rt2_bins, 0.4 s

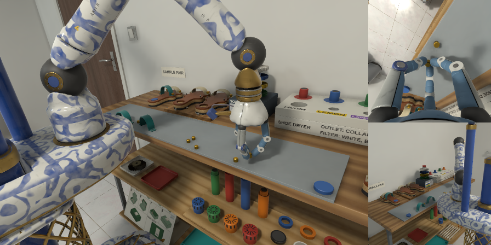R 312 -411 50, 1 -1 -100, 100 6 1, 10, tips 0 -15 147, 9 5 145, -12 7 147. Base. Camera -159 -640 370, 66 64 -40, 66 -74 -10

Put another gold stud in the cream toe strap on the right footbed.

0 132 202 132 128 128 139 255 128 128 128 128 128 128 128 128 128 128 128 128
